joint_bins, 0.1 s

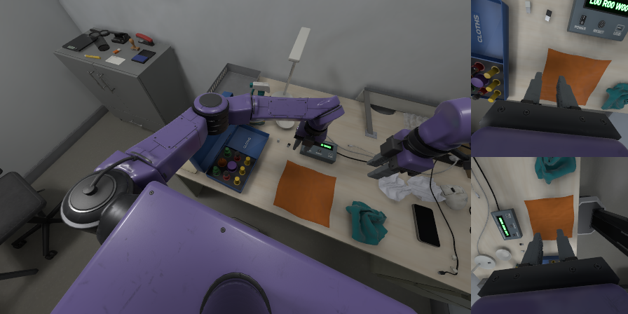R joints 126 63 62 116 72 107 99, 443 -262 322, 0 0 -100, -100 -10 0, 30. L joints 82 -1 90 63 50 105 32, 529 -74 182, 0 0 -100, 2 -100 0, 31. Torso joints 791. Base. Head 25 62. Camera 108 27 738, 43 20 -88, 42 -91 0

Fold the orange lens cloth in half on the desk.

128 128 128 128 128 128 128 81 128 129 128 129 127 128 129 84 120 128 128 128 128 128
